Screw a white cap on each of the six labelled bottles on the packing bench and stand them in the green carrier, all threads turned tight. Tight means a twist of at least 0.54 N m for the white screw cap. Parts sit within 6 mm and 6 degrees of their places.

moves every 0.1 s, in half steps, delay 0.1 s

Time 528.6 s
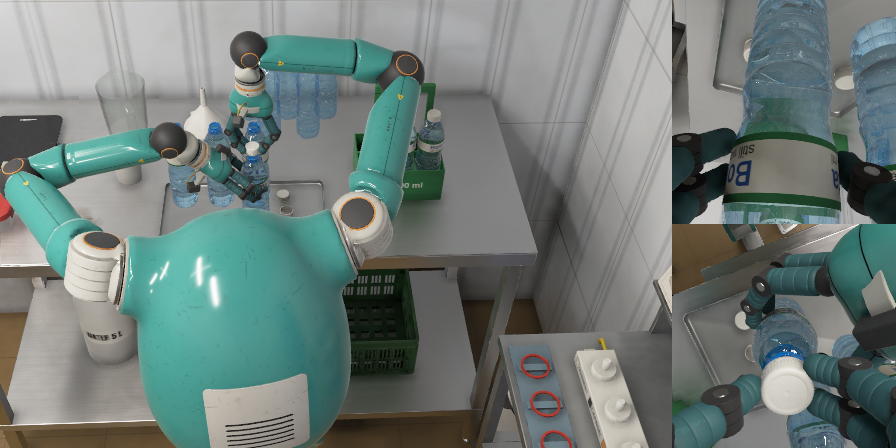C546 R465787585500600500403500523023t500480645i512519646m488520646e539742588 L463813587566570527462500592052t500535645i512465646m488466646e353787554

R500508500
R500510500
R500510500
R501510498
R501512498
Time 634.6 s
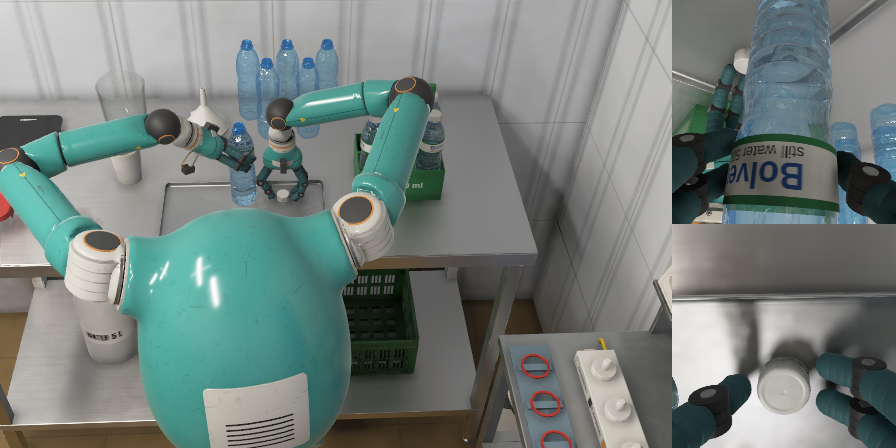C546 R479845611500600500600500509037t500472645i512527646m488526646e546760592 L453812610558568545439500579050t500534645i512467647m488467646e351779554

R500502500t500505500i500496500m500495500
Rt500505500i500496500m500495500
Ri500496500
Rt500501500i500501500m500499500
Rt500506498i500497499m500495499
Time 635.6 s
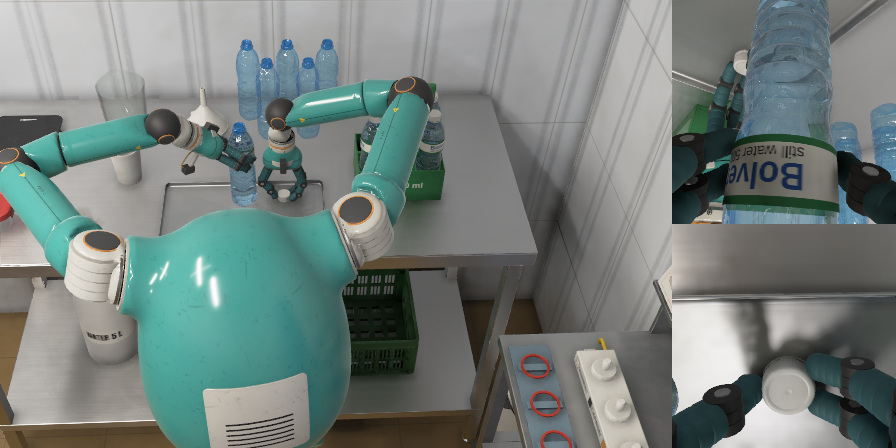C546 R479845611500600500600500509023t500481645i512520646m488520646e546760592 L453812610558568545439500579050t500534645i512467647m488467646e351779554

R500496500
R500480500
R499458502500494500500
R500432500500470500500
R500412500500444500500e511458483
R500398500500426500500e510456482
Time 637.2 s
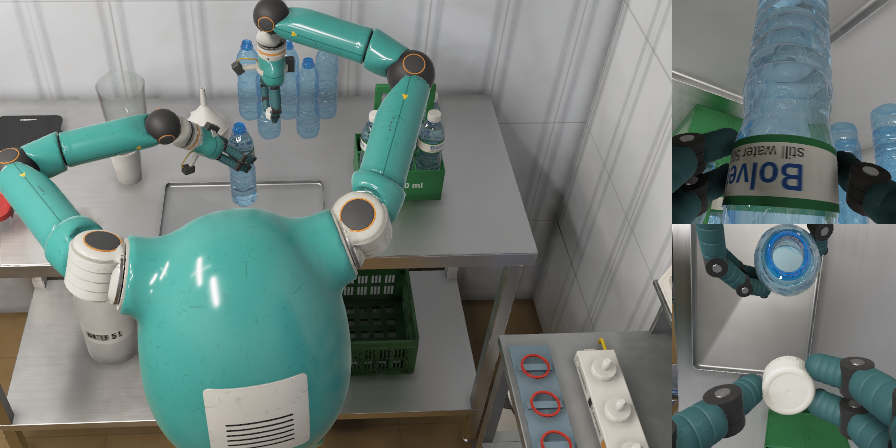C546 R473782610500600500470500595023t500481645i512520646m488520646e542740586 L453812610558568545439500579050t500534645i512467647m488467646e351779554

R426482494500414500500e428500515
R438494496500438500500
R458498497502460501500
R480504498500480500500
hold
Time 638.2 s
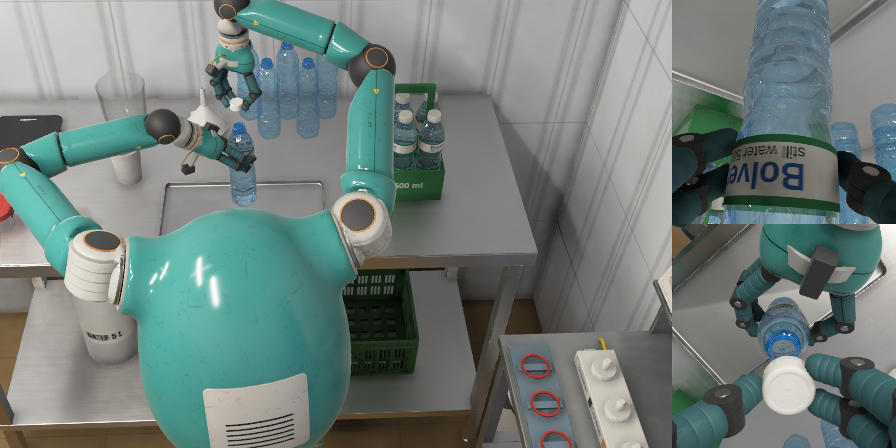C546 R455777609500600499415500553023t500481645i512520646m488520646e524740589 L453812610558568545439500579050t500534645i512467646m488468646e351779554

R501536498
R501544498
R501538498501500498500
R500526500
R500512500
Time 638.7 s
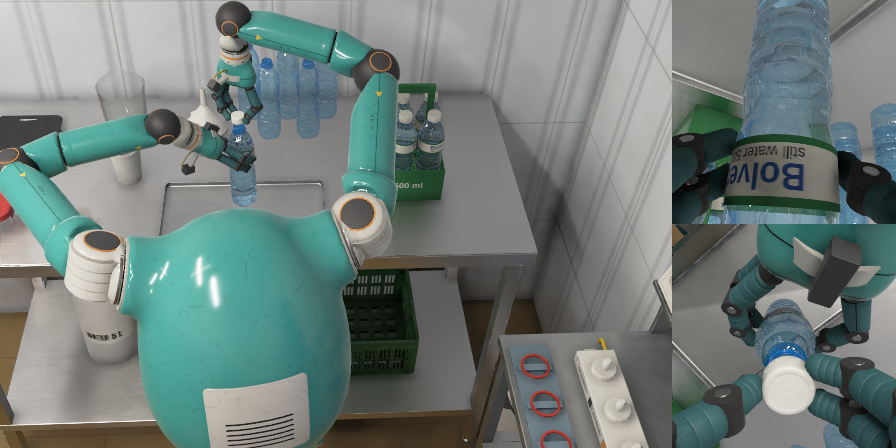C546 R456786608500600500415500553023t500481645i512520646m488520646e527744591 L453812610558568545439500579050t500534645i512467646m488468646e351779554

hold
hold
hold
hold
R500502500
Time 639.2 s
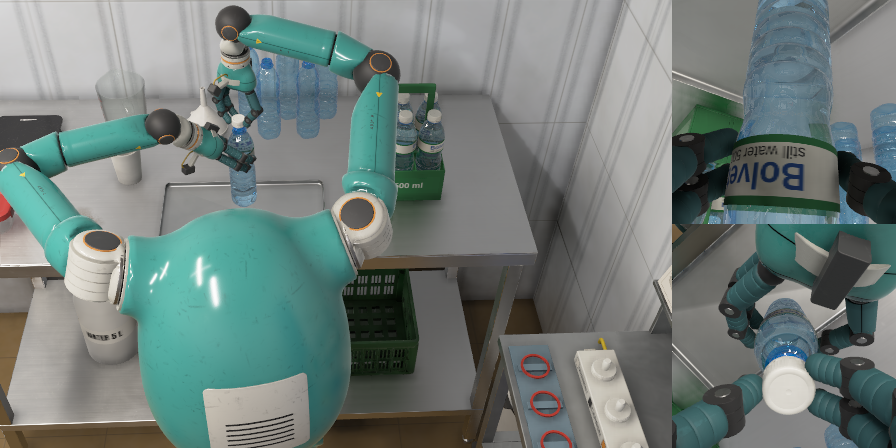C546 R456787608500600501415500552023t500481645i512520646m488520646e527744591 L453812610558568545439500579050t500534645i512467646m488468646e351779554

R499504502
R499508502
R498510499
R498510499
R500512500
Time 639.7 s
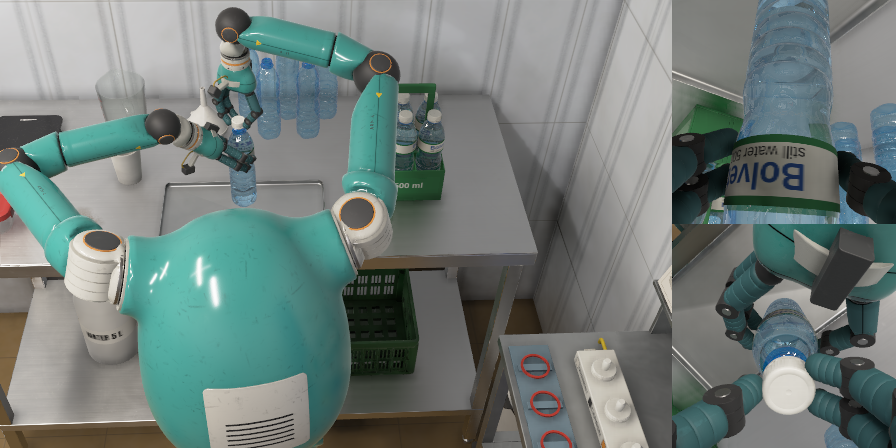C546 R456789608500600501415500553023t500481645i512520646m488520646e527745591 L453812610558568545439500579050t500534645i512467646m488468646e351779554

R500512500
R500510500
R500510500
R500500500 L500500500
hold
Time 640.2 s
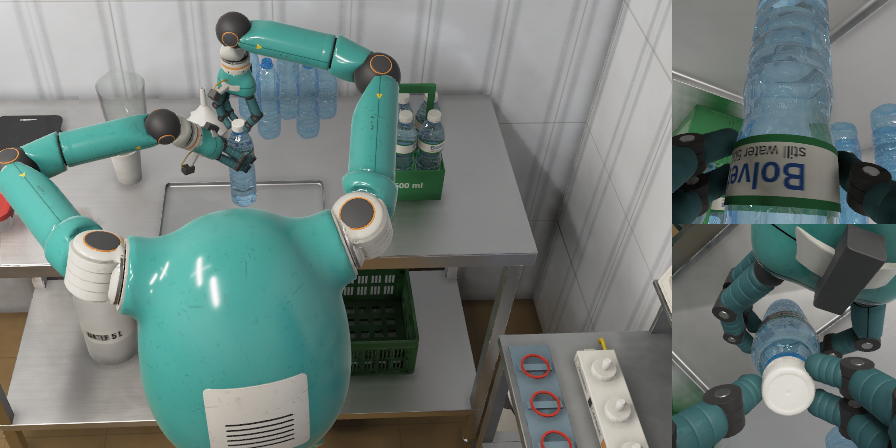C546 R456791608500600501415499552022t500481645i512520646m488520646e527746592 L453812610558568545439500579050t500534645i512467646m488468646e351779554

hold
hold
hold
hold
hold
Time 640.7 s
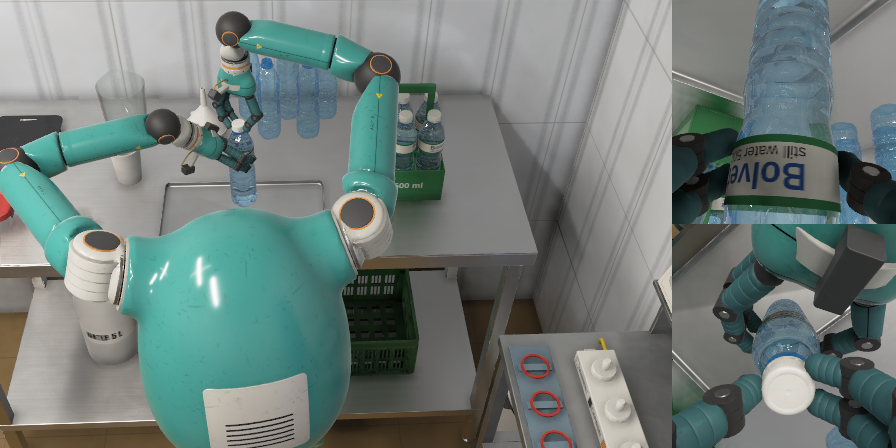C546 R456791608500600501415500552023t500480645i512520646m488520646e527746592 L453812610558568545439500579050t500534645i512467646m488468646e351779554

R500502500500524500500t500517493i500486495m500485495
R500502500500560500500t500518493m500484495
R499502502500580500500
R499504502499586502500
R500504500499588502500
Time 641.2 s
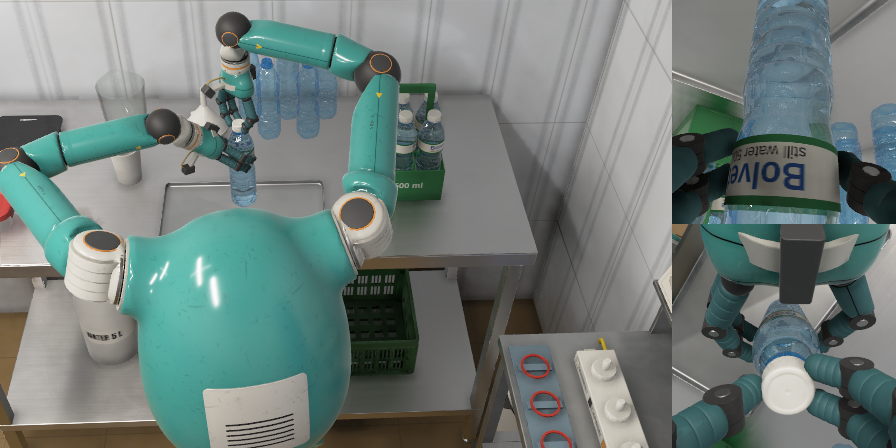C546 R456791608500600501440499580022t500481645i512520646m488519646e527745591 L453812610558568545439500579050t500535645i512467646m488468646e351779554

R500504500500588500500
R499502502498586499500
R501504503498586499500
R502504501500588500500
R502502501500588500500
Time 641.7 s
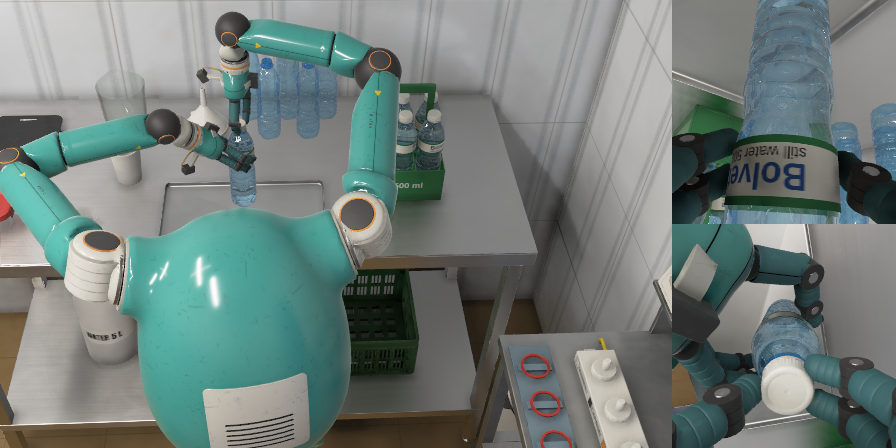C546 R455791608500600500517500599022t500480645i512519646m488519646e527742590 L453812610558568545439500579050t500535645i512467646m488468646e351779554

R502502501500588500500
R502502501500588500500
R502502501499586502500
R502502501499586502500
R502502501498588499500
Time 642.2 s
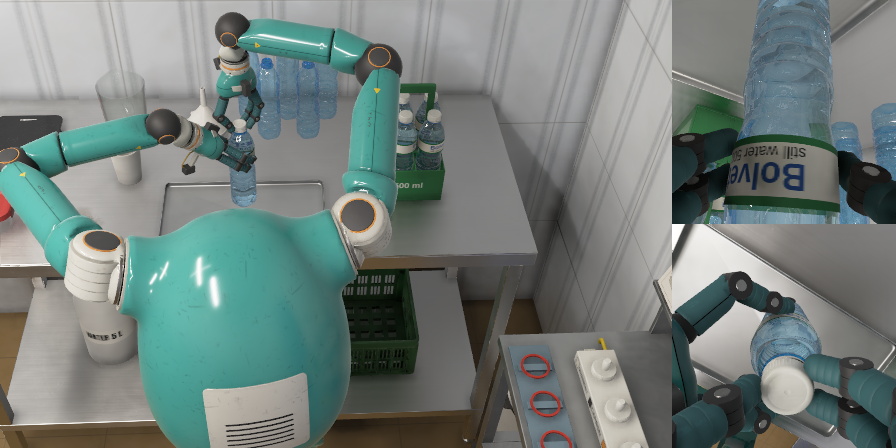C546 R455791608500600501584500554022t500480645i512519646m488519646e528739588 L453812610558568545439500579050t500534645i512467646m488468646e351779554

R500502500498588499500
R500502500500588500500
R503502499500586500500
R503502499500586500500
R500504500500588500500t500519492
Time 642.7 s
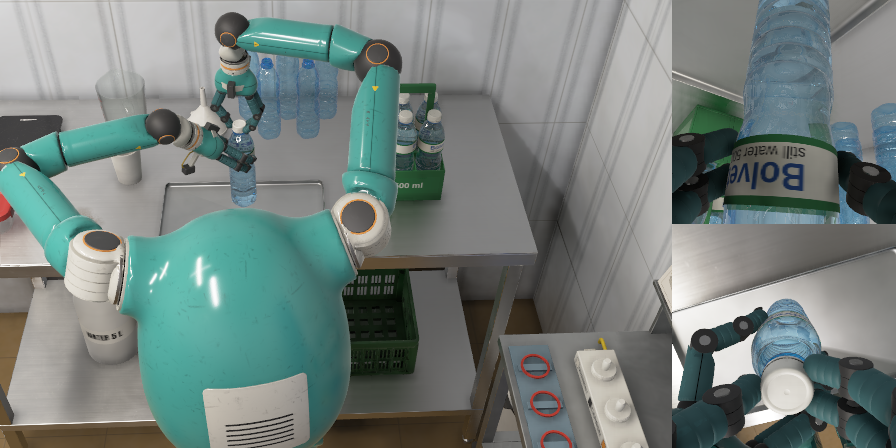C546 R455791608500600501597500475022t500480645i512519646m488519646e527735586 L453812610558568545439500579050t500534645i512467646m488468647e351779554

R500504500497588501500
R501502498497586501500
R501502498500586500500
R501502498500588500500
R501502498497588501500
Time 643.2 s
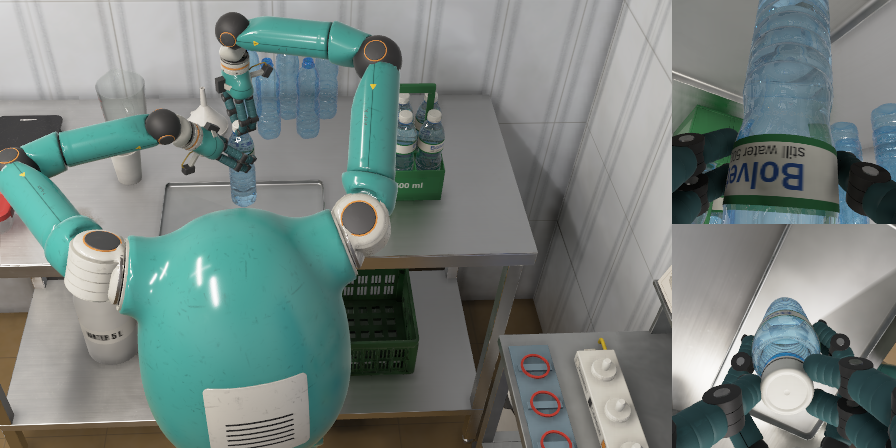C546 R456791609500600501548501412022t500480645i512519646m488519646e526731584 L453812610558568545439500579050t500534645i512467646m488468647e351779554

R500504500497586501500
R499504497498586499500
R499504497500588500500
R499502497500588500500
R499504497497586501500
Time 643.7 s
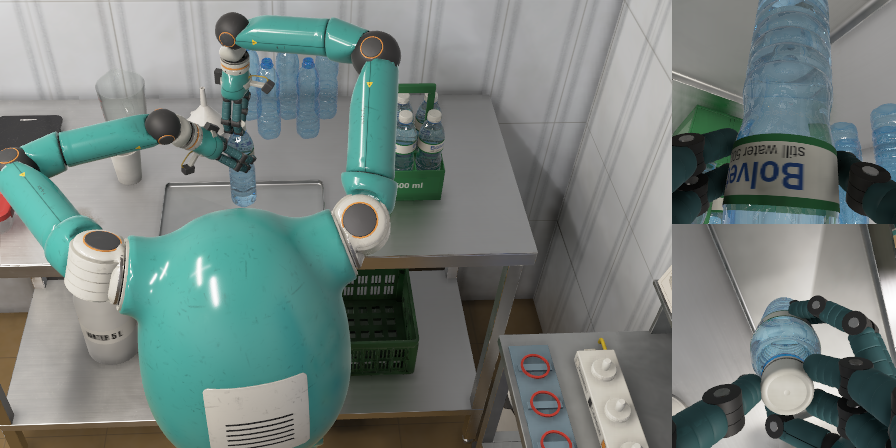C546 R456791609500600501468501405022t500480645i512519645m488519646e525727582 L453812610558568545439500579050t500534645i512467646m488468647e351779554

R498504499497586501500
R498504499498586499500
R499504497500586500500
R499504497499586502500
R498504499499586502500
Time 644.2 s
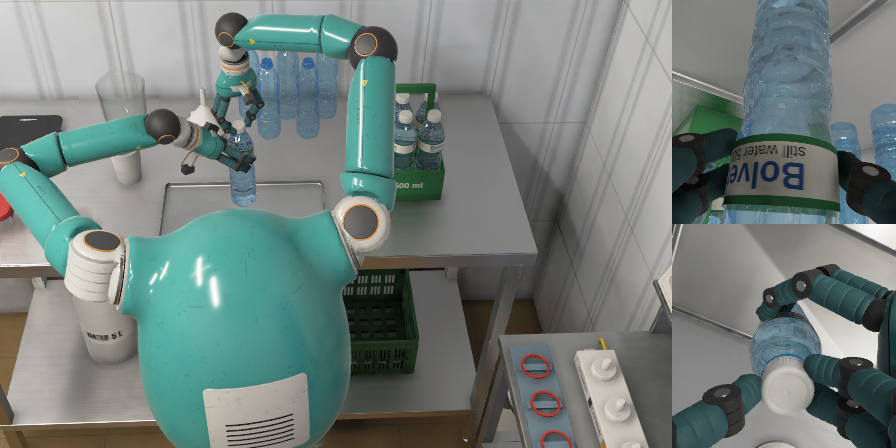C546 R456791609500600501409501459022t500480645i512519646m488519646e523723578 L453812610558568545439500579050t500534645i512467646m488468647e351779554

R498504499500564500500
R496504498500530500500
hold
hold
R500500500500500500500i500488496m500486495
